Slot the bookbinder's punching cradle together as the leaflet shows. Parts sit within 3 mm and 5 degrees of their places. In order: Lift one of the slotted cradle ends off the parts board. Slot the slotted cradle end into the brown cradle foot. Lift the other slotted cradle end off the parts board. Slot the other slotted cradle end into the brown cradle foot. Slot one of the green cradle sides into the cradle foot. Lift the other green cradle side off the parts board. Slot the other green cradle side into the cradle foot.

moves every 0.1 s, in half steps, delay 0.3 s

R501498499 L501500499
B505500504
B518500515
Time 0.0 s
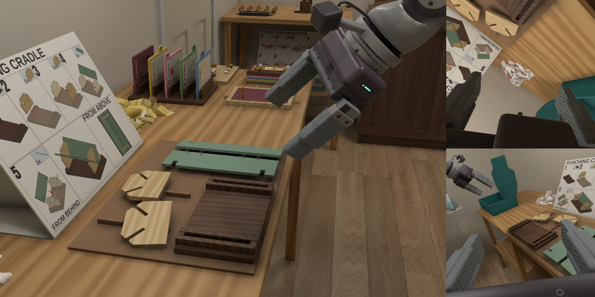C524 R571551518430507429429503570094e611485589 L515557404434573515515533407094e575449402

B534501528
L489504497 B546501538
B549501540
B543501535
B528501523
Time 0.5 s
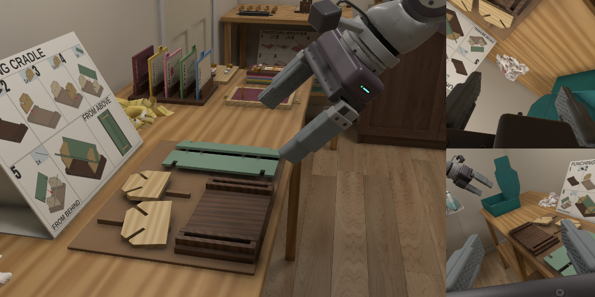C524 R561551515434506425425503567094e599485588 L511557398433573511520533408094e570449400

B511500510
hold
hold
hold
hold
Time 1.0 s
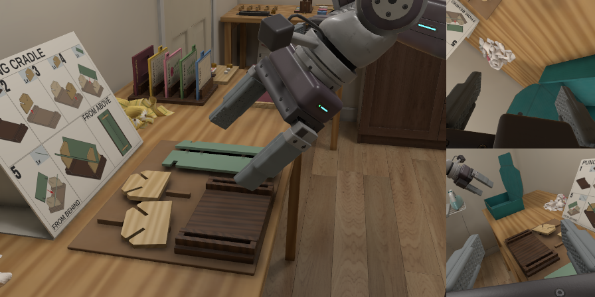C524 R539551507441507420420504559094e569485583 L499558386433574506528533410094e560449393

hold
hold
R504498499
hold
hold
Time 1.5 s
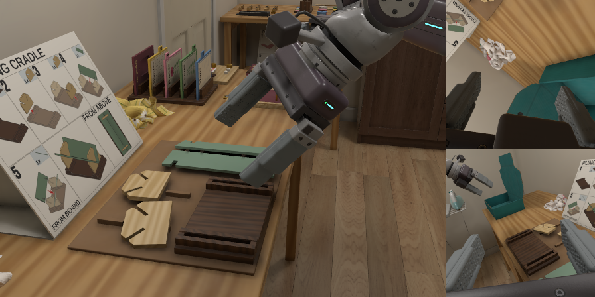C524 R539551508441507420420504560094e569485583 L500558386433574506528533410094e560449393

hold
R499506499e500506500 L499506499e500506500
R500520497e500522500 L500522497e500522500
R501536499e500538500 L501538499e500538500
R501544499e500546500 L503546500e500546500
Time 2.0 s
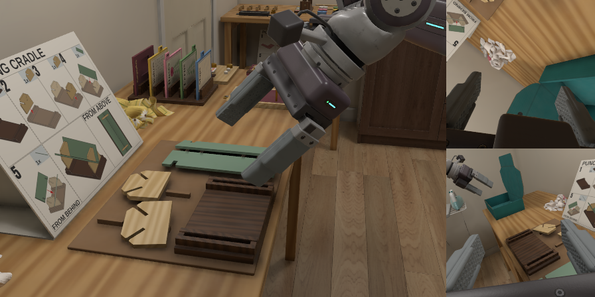C524 R540551508441507420420503560094e569485583 L500557386432573506528533410094e560449393

R501544499e500544500 L501542499e501544501
R501532499e500534500 L501532499e503534500
R501516499 L501516499
L501504499
hold
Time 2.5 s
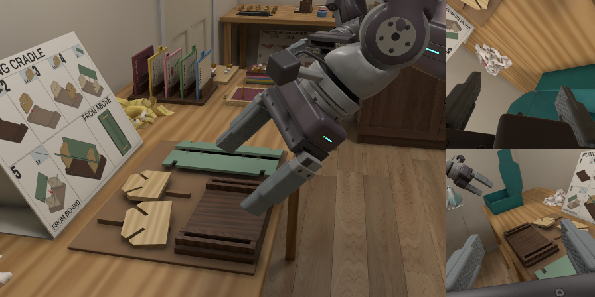C524 R540561508441507420420503560094e569494583 L500567386432574506528533410094e559459393

hold
hold
R498508504506500500500 L501500501503496497460
R493520513513500499500 L501500504506492494460
R487538524521502496500 L503500509513484490460
R484554532530502497500 L503500511517480486476
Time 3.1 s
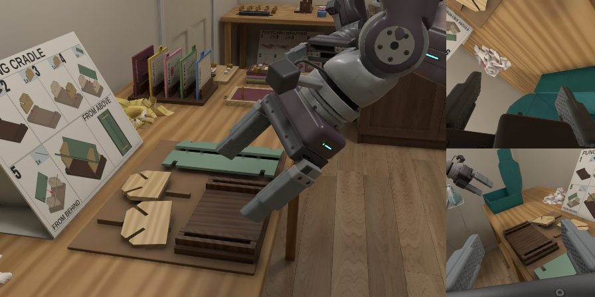C524 R540563508441507420420503560094e569497583 L500569386432574506528533410094e560461393

R479562539536502494500 L502500514520476484500
R476566542538502494500 L502500517522474482500
R478566543540504495500 L502500517522474482500
R478562546540504495500 L502498517522474482500
R477558552540504493500 L504500518522474482500
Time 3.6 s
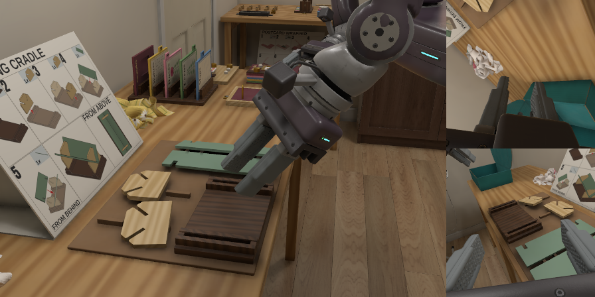C524 R536574514440525424420493560094e565495582 L500569389439579505544540419030e558458395

R476554556540502493500 L502500517523474484500
R476550559538502494500 L502500517523474484500
R474546560540504495500 L504498518523474481500
R471542563541504494500 L504498518523474481500
R470536561540504493500 L504498518523472484500
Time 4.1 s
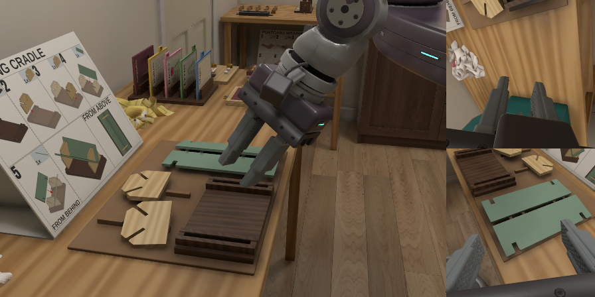C524 R530590527441552438421477556094e559493580 L501569394450586508568544442030e553454397

R467530564540504493500 L504500518523472484500
R466524566538506491500 L504500518523474481500
R462520561538506491500 L504498518523474481500
R455518557539504488500 L504496518522472482500
R446516548537502484500 L504496518523472484500
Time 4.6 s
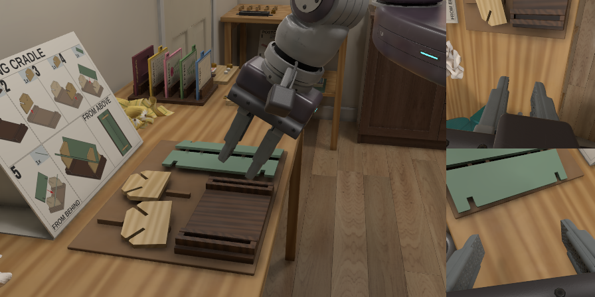C524 R523600542443571459420464549094e551491576 L501569398461591515584542466030e547451397

R438512539534502481500 L502496520523474484500
R430508525533500480500 L504498518523474481500
R423506509532500475500 L504498518523472481500
R417504488528500474500 L504496518523472484500
R412500468520498475500 L502494520523474484500
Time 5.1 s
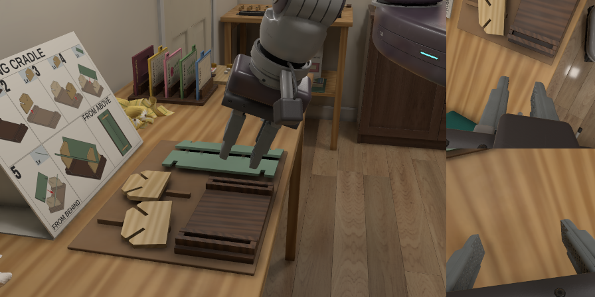C524 R509607558453587489416459537094e536487565 L501568404471592526595530498030e544451397

R417496447513498476500 L502494520522474482500
R424496431506498478500 L502496520523474481500
R433496415499496482500 L502496520523474484500
R440496408495496486500 L501494518523472484500
R449496402490494490500 L502494520522472482500
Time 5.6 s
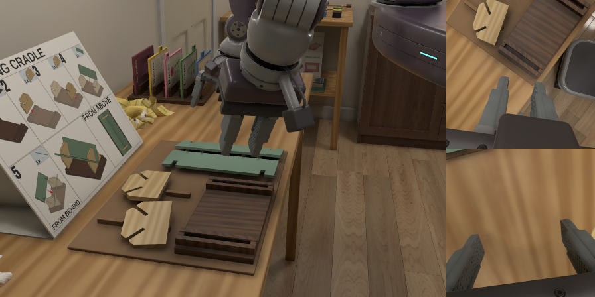C524 R487608555474596508408473528094e518485542 L501568410479590538596512526030e542453396

R456498396486494491500 L502494520522474482500
R459494393485492493500 L501494521523474484500
R462494393483492494500 L499494520523474484500
R466492392482492495500 L499496520523474484500
R472490392479490495500 L501494521522474482500
